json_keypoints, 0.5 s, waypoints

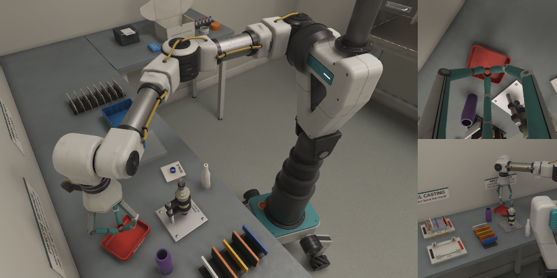R 668 146 75, 0 0 -100, -82 -57 1, 13, tips 0 -13 199, 11 6 199, -12 7 198. Camera 529 512 732, -19 -68 -71, -96 26 1
{"arm": {"points": [668.8, 146.2, 195.5, 682.0, 155.3, 75.4, 654.4, 136.4, 75.6], "thumb": [0.0, -12.7, 198.7], "index": [10.8, 6.3, 198.6], "middle": [-12.1, 7.2, 198.0]}}

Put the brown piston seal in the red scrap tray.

{"arm": {"points": [669.7, 146.7, 185.2, 678.3, 151.9, 65.2, 661.5, 141.0, 65.2], "thumb": [0.0, -0.7, 194.6], "index": [-4.2, -4.7, 191.6], "middle": [-0.1, -1.8, 193.0]}}
